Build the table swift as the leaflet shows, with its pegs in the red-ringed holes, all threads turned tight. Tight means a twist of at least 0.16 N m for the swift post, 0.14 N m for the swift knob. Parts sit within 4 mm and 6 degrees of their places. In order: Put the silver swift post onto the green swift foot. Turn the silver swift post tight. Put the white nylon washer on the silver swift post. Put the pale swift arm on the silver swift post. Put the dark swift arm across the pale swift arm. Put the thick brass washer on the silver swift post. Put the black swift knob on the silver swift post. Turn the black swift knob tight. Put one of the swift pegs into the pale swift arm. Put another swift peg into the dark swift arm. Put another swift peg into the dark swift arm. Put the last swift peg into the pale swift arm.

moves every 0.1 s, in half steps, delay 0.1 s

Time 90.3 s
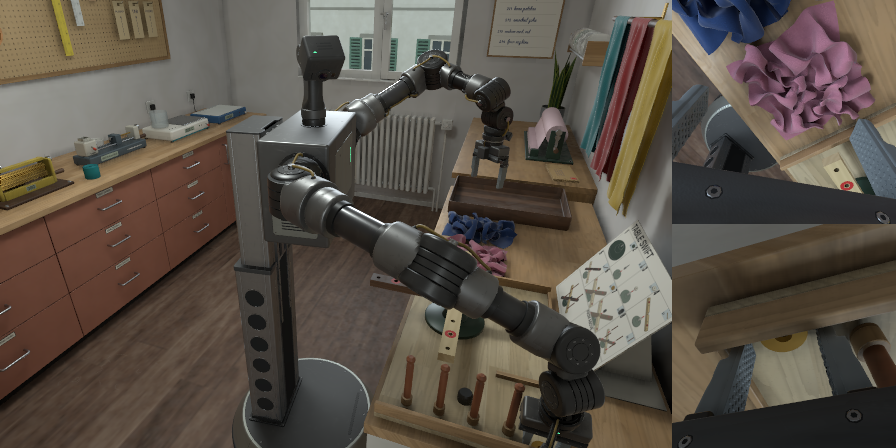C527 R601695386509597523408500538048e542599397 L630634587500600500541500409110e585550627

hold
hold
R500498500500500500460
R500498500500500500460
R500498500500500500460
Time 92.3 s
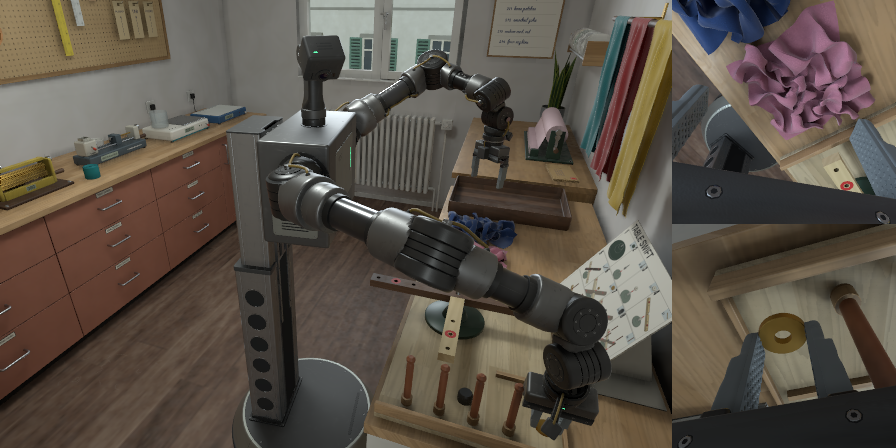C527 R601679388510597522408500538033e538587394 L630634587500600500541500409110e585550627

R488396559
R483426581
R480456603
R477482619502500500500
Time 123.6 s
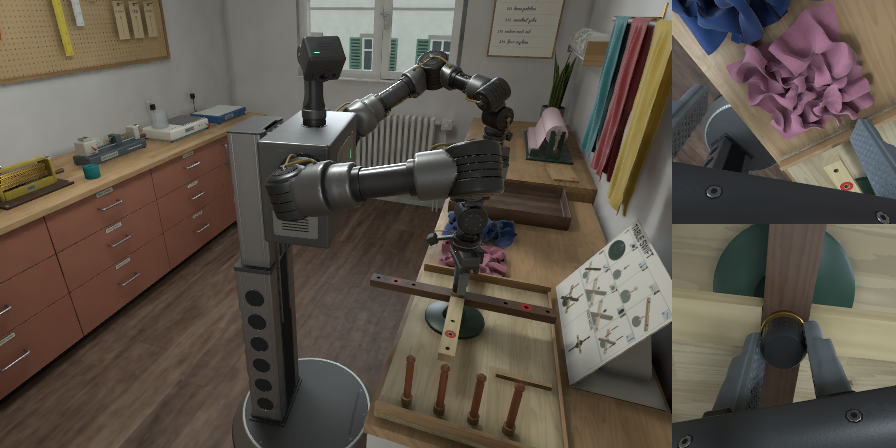C527 R584671484500600500513500599031e564570435 L630635587500600500541500409110e585550627

R496498500500630500500e501518490
R496498502500628500500
R498498502500628500500
R498498502500628500500e501516490
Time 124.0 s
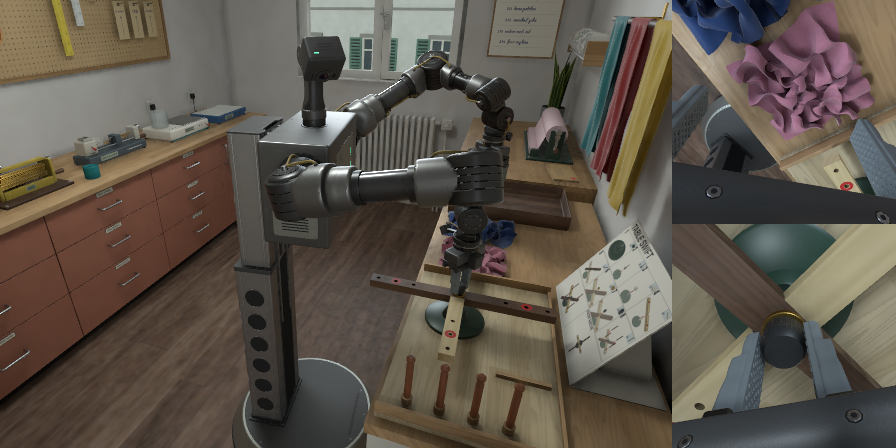C527 R584671484500600500586500551031e564573433 L630635587500600500541500409110e585550627

R498498502500626498500
R498498502500628500500e500512494
R498498502500628500500e500494502
R498498502500628498500
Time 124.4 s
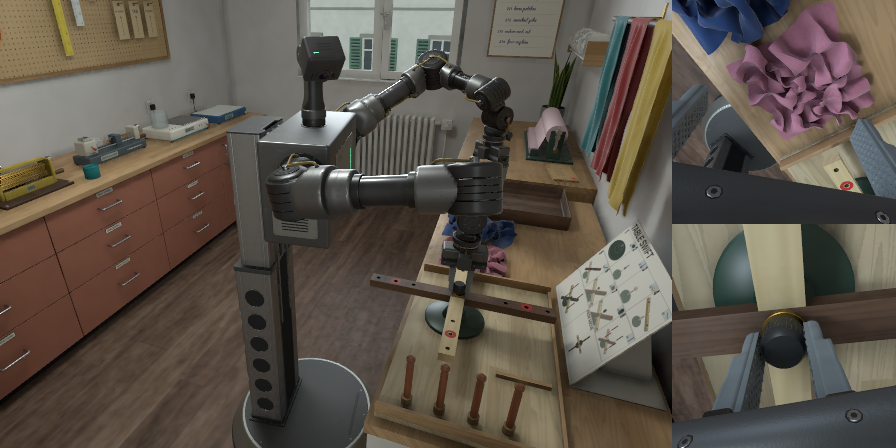C527 R584671484500600500594500465031e564577432 L630634587500600500541500409110e585550627

R498498502500628498500e500506498
R498498502500628500500
R498498500500602500500
R498498500500554500500
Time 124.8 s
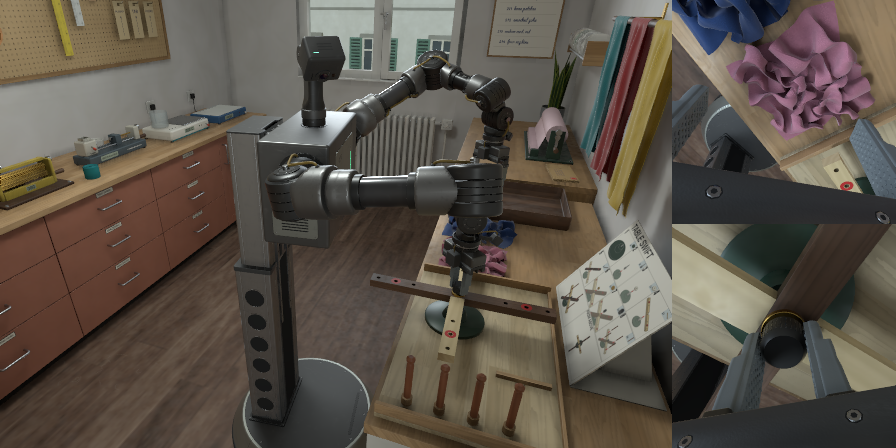C527 R583671484500600500531500405031e564578431 L630635587500600500541500409110e585550627

R500498500500516500500
hold
hold
hold
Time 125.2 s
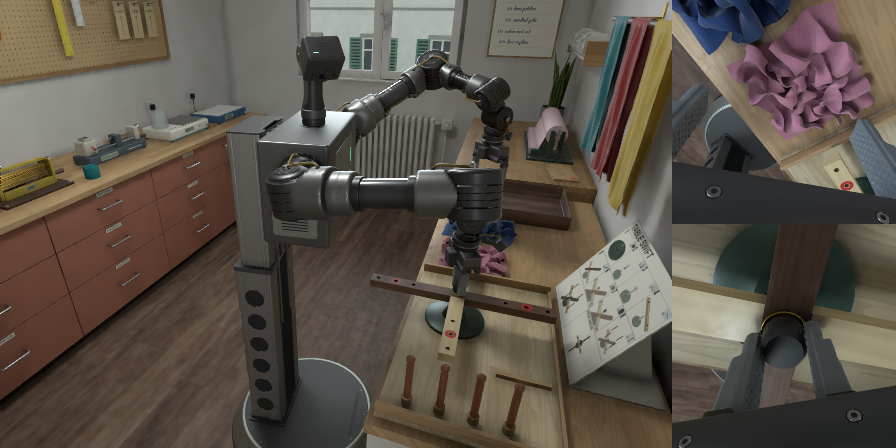C527 R583671484500600500507500400031e564579431 L630634587500600500541500409110e585550627

hold
hold
hold
R500498500500500500510
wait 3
R500500500500474500500
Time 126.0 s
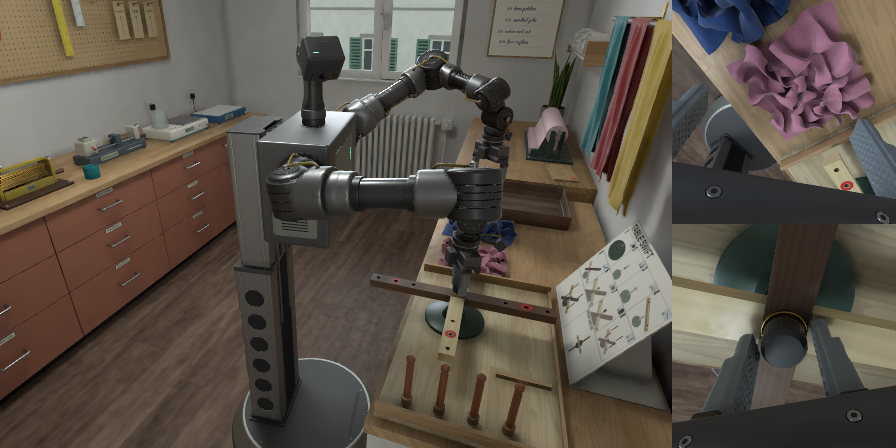C527 R584671484500600500507500400041e564579431 L630634587500600500541500409110e585550627

R500500500500426500500e500482506
R500498500500388500500
R498498500500374500500
R498500500500372500500
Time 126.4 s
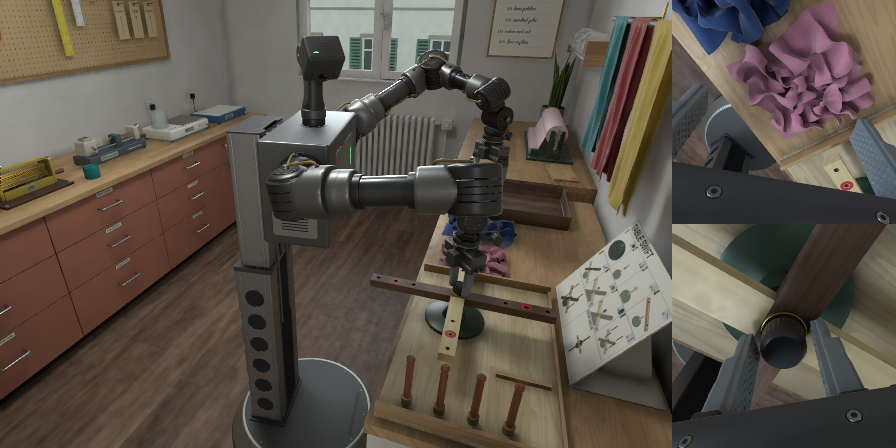C527 R584670484500600500549500413041e564577432 L630634587500600500541500409110e585550627

R500500500500372500500e499478510
R500500500500372500500
R500500500500372500500
R500500500500374500500e498478508
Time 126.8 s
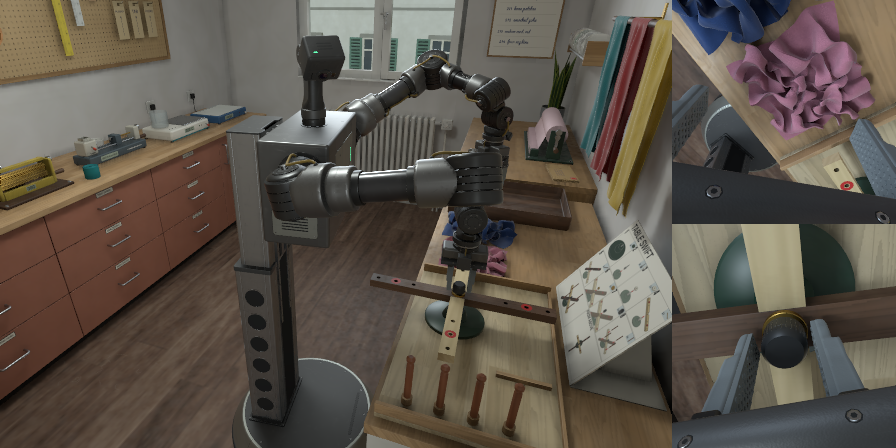C527 R584671484500600500599500485041e564573433 L630634587500600500541500409110e585550627

R500500500500374500500
R500498500500374500500
R500498500500372500500e497478510
R500498500500372500500
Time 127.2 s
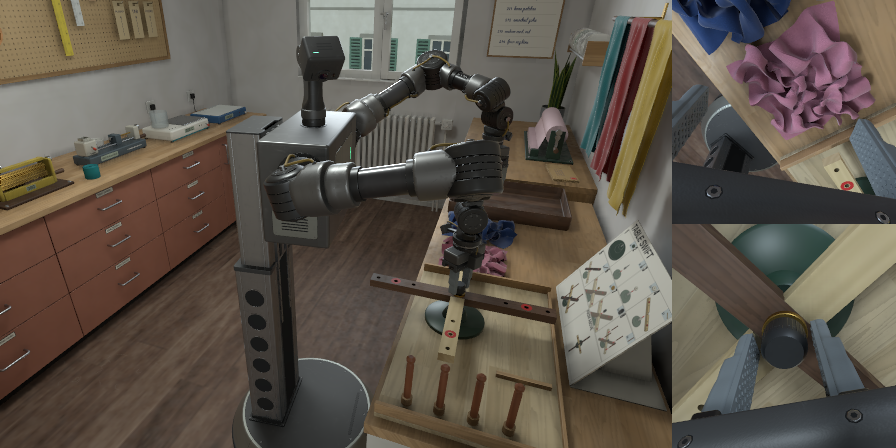C527 R584671484500600500574500567041e564569435 L630634587500600500541500409110e585550627

R500500500500372500500
R498500500500374500500e497480512
R500500500500372500500
R500500500500372500500
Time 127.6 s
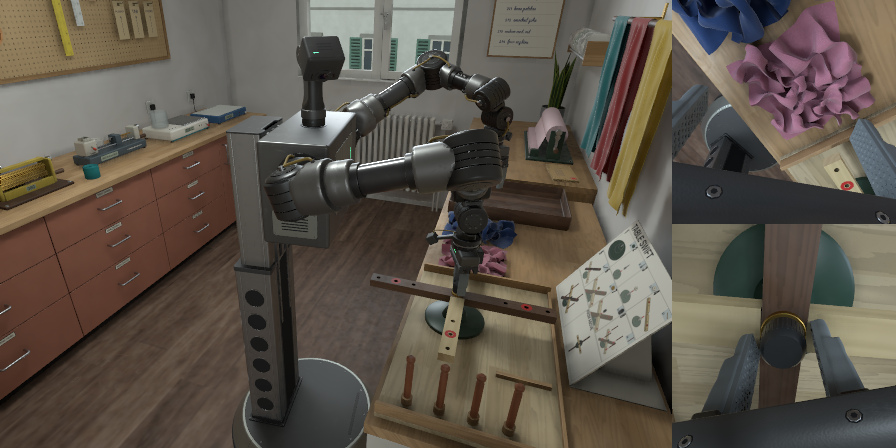C527 R584670484500600500494500600041e563565438 L630634587500600500541500409110e585550627

R500500500500372500500e497478514
R500498500502372500500e498486508
R500500500500372500500e500496500
R500500500500374500500
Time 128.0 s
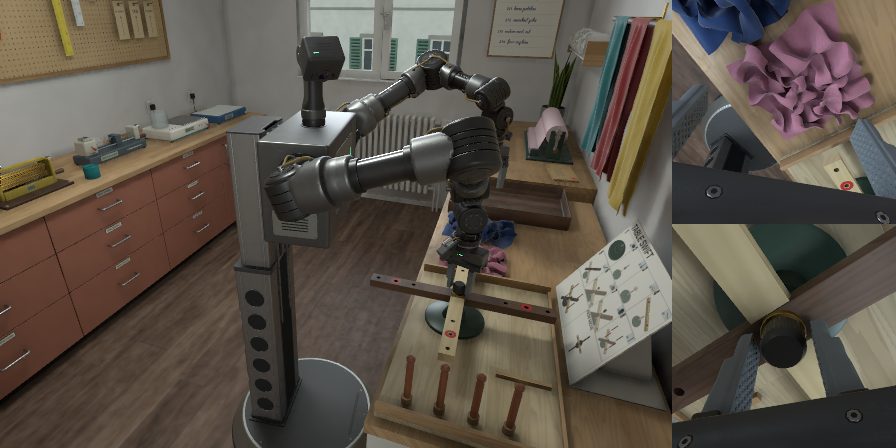C527 R584670484500600500417500556041e563561441 L630634587500600500541500409110e585550627

R500500500500372500500e500500500
R500498500500400500460e500506494
R500500500500446500500
hold
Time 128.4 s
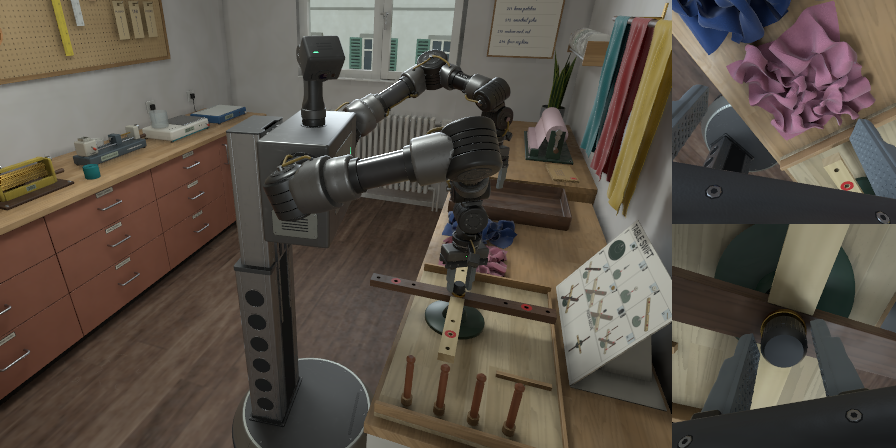C527 R584670484500600500403500477041e563562440 L630635587500600500541500409110e585550627

R498500498
hold
hold
R500500498500528500500
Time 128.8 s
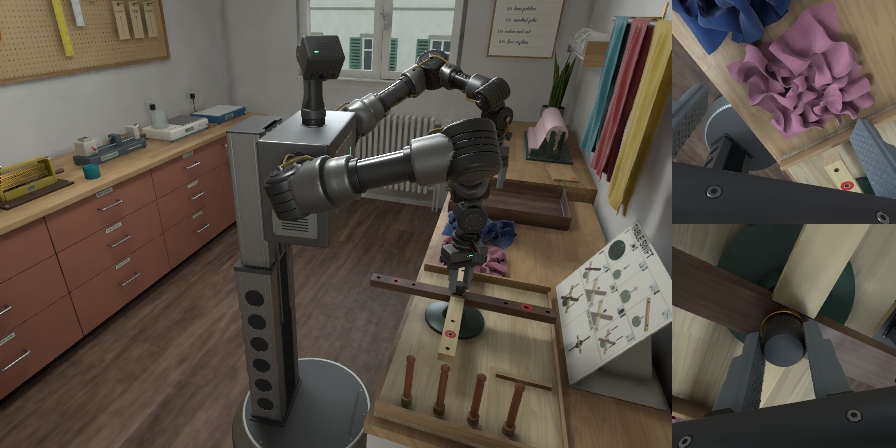C527 R584670484500600500405500470031e563562440 L630635587500600500541500409110e585550627

R500500498500576500500
R500500500500612500500
R500500500500624500500
R498500500500628500500e501518486
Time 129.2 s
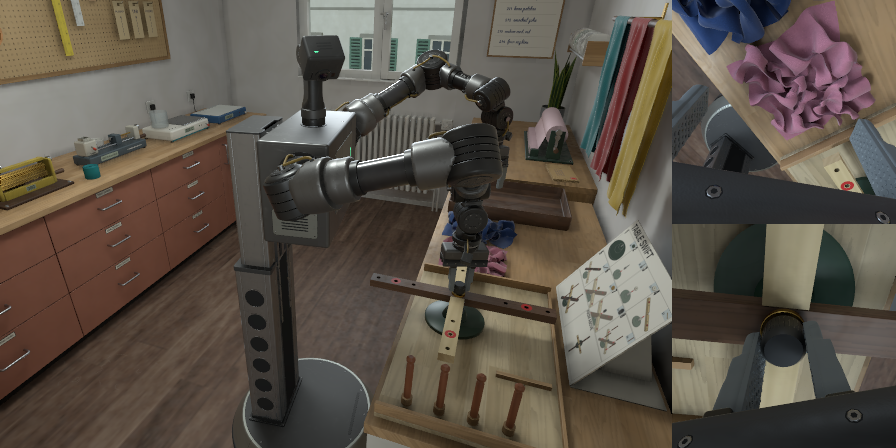C527 R584670484500600500401500514031e563564438 L630634587500600500541500409110e585550627

R498500500500628500500
R498500500500628500500
R498500500502628500500e501518488
R498500500502628500500
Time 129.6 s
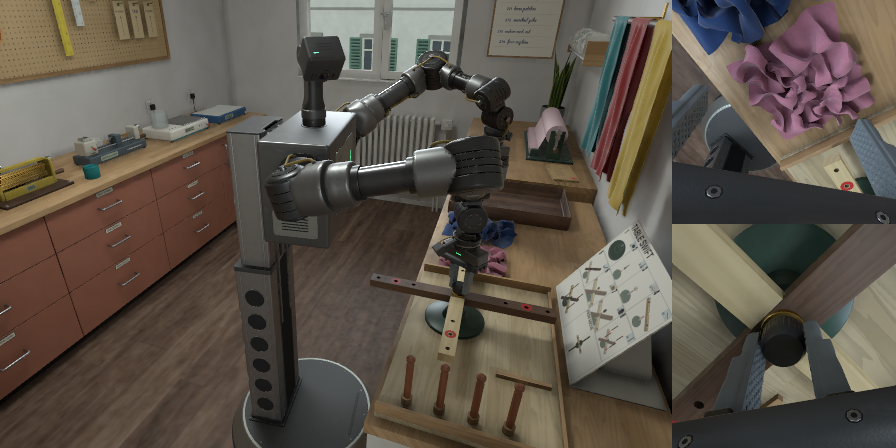C527 R584670484500600500449500586031e564569436 L630635587500600500541500409110e585550627

R498500500500628500500
R498500500500630500500
R498500500500628500500e501514490
R498500502502628500500
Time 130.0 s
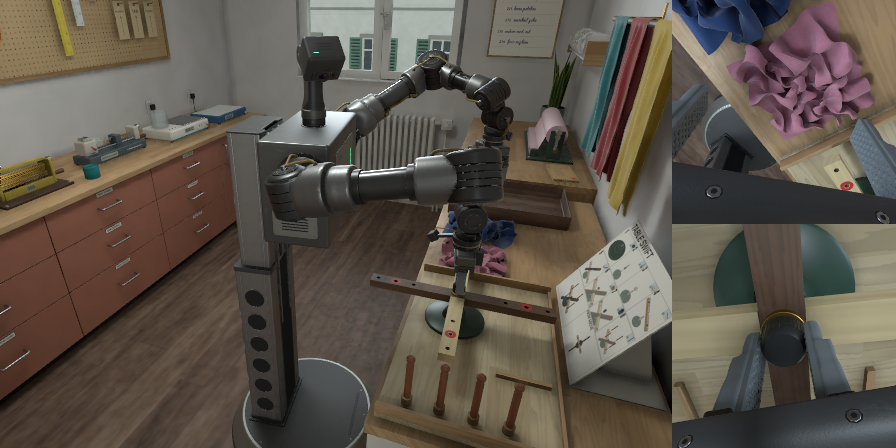C527 R584670484500600500535500594031e564573433 L630635587500600500541500409110e585550627

R498500502500630500500
R498500502500628500500
R498500502500628500500e500508496
R498500502500628500500e500492502
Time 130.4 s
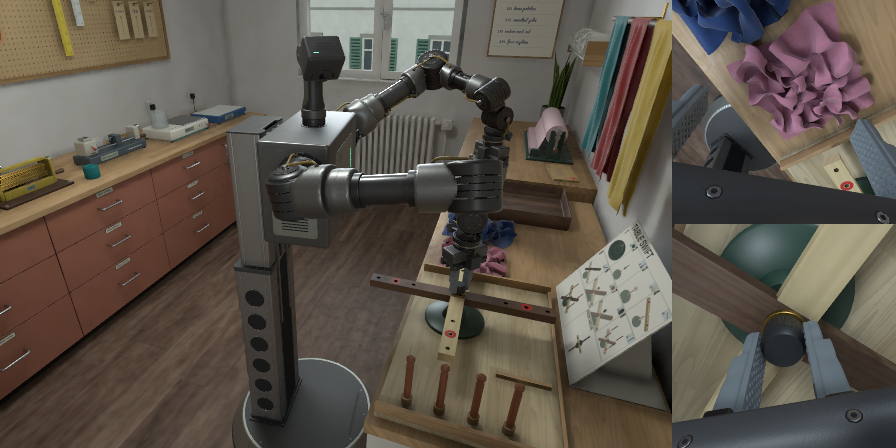C527 R584671484500600500595500531031e564577432 L630635587500600500541500409110e585550627

R500500502500628500500
R500500502500630500500e500508496
R500498502500628498500e500494504
R500498502500626498500e500492504
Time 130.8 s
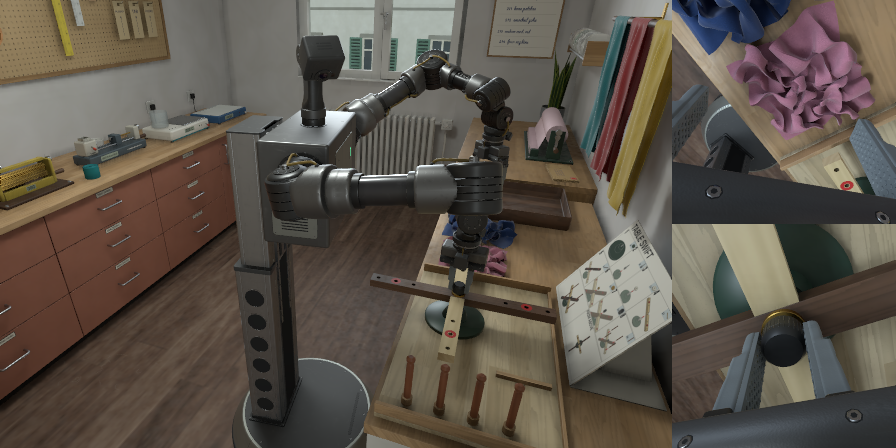C527 R584671484500600500583500444031e564577432 L630635587500600500541500409110e585550627

R500498502500626500500
R500498500500604500500
R500498500500556500500
hold
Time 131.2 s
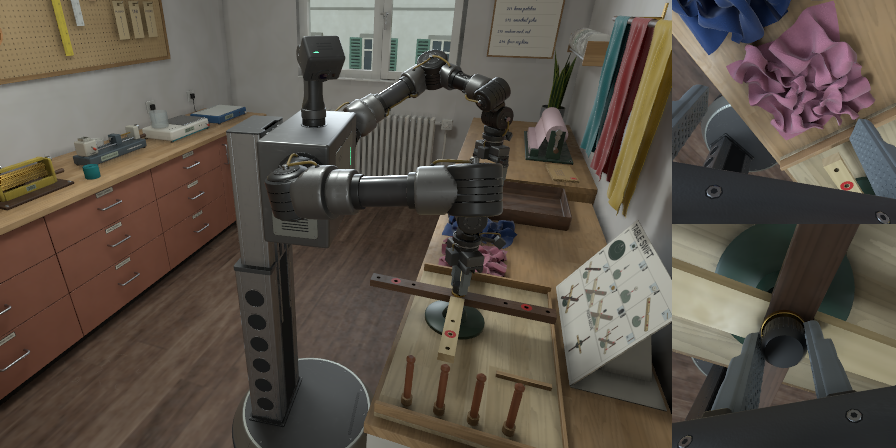C527 R584671484500600500516500401032e564578431 L630634587500600500541500409110e585550627

hold
R498500500500502500500
hold
R500500500500502500513
hold
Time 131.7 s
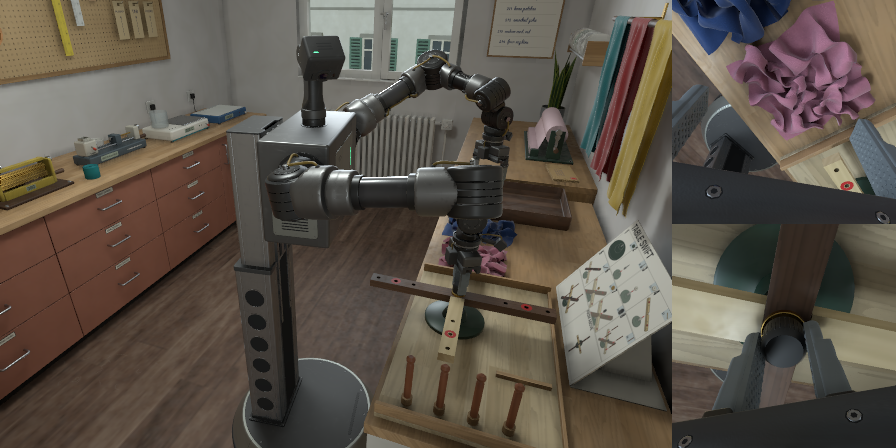C527 R584670484500600500508500400031e564578431 L630634587500600500541500409110e585550627

hold
hold
R498496500
R498484500e496482498
R500466498e492468496
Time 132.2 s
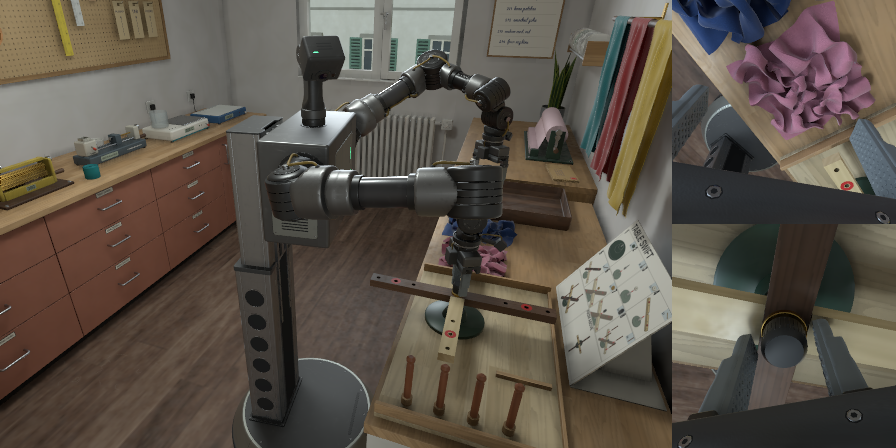C527 R584670484500600500507500400044e564578431 L630634587500600500541500409110e585550627

R499440488500500498500e483448487
R496420472500500496490e467422476
R492426437500498494500e451424447
R488448407500498492500e439450420
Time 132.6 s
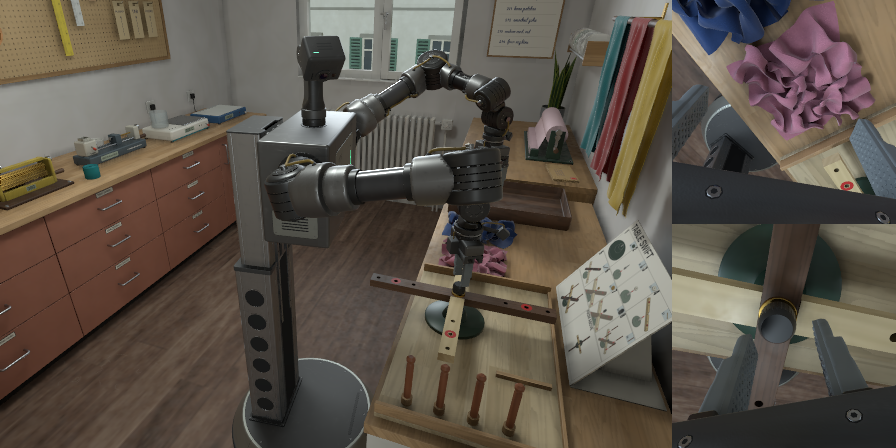C527 R583659481501600500507500400044e561568429 L630635587500600500541500409110e585550627

R485470381501498488500
R484484371501498486500
R484490365501498486500
R484492365501498486500e396512393
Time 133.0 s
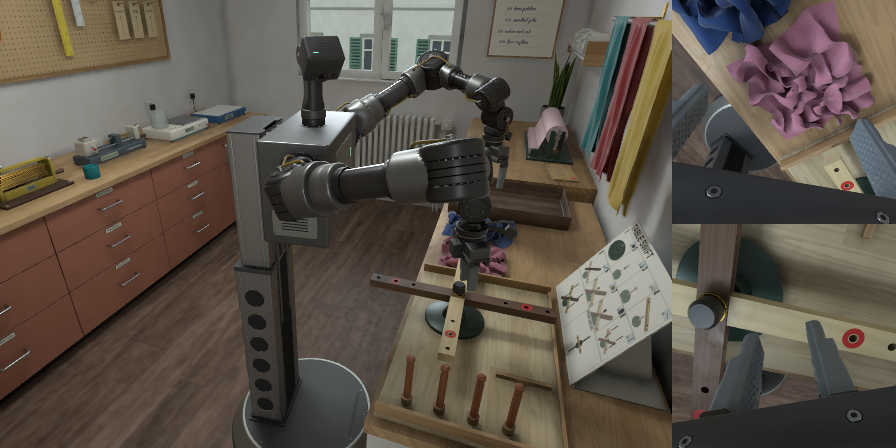C527 R581652460509600501509500400034e546562409 L630635587500600500541500409110e585550627

R482492367501498486500e388516401
R482492367501498486500e383522411
R482494367501500486500e382530423
R484496369501500488500e386534435
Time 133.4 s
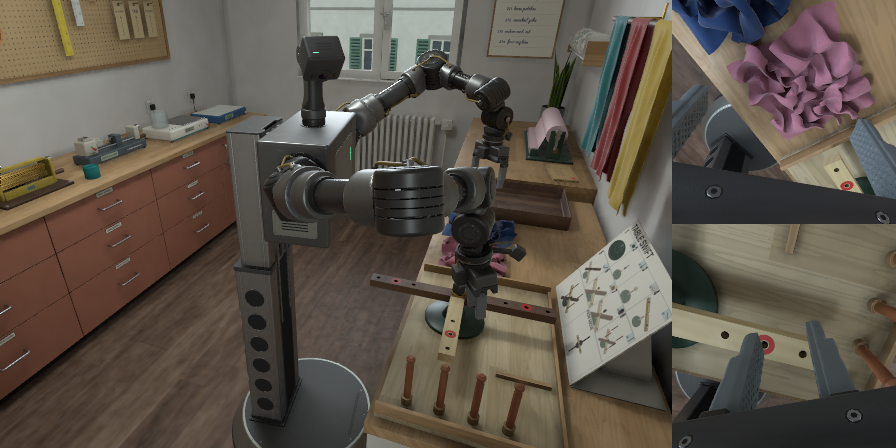C527 R577650432519598502510500401034e524565388 L630634587500600500541500409110e585550627

R485512381501498488500e399544448
R488534399501498490500e420548461
R492560429498500492500e451546475
R496572460
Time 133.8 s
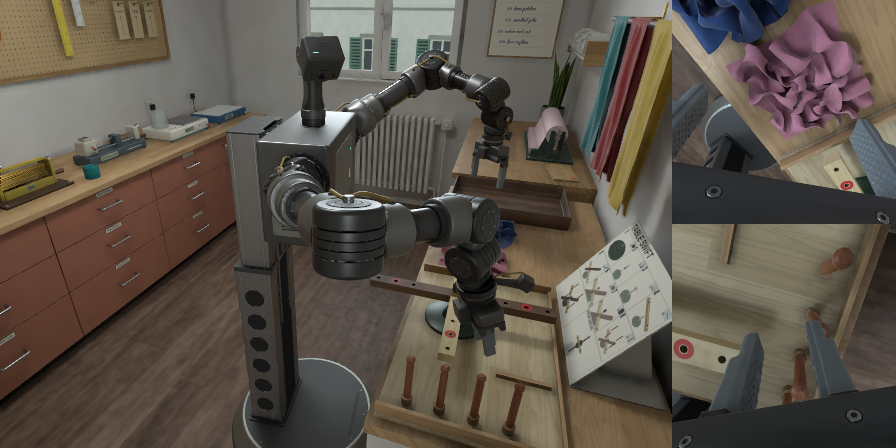C527 R574653408527596504512501401034e503574377 L630634587500600500541500409110e585550627

R499562484
R500538498
R500516502
hold
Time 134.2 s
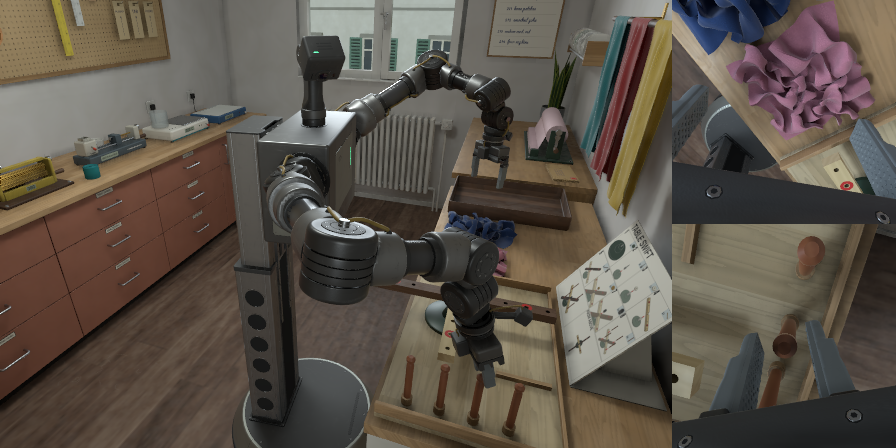C527 R574665402529596503511500401034e501580375 L630635587500600500541500409110e585550627

hold
hold
R500500500
hold
hold
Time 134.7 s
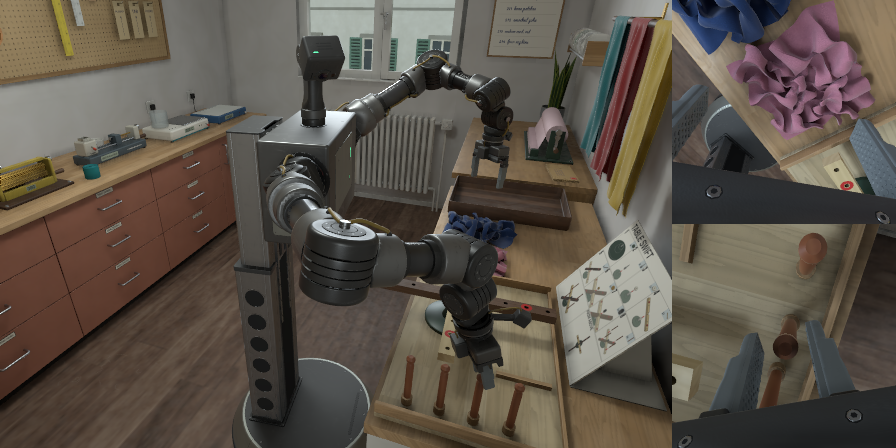C527 R574665402529596503511500401034e501581375 L630634587500600500541500409110e585550627

hold
R500502500
hold
hold
hold
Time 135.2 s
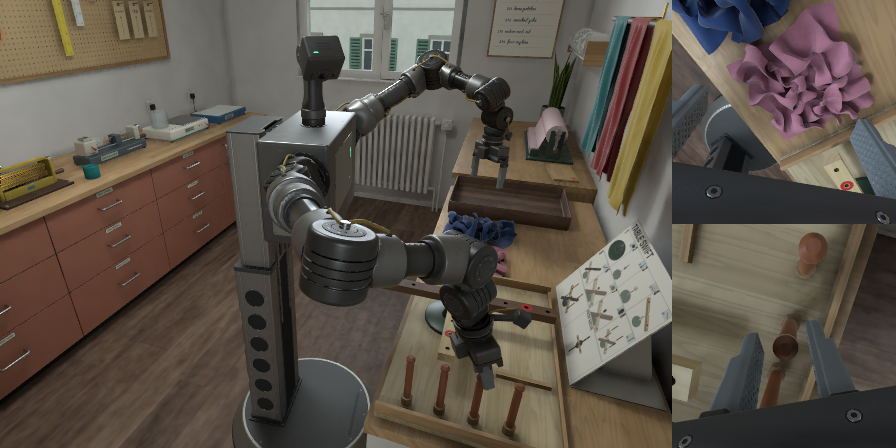C527 R574666402529596503511500401034e501581375 L630634587500600500541500409110e585550627

R500510500
R500524500
R498544500
R498560500
R498562500
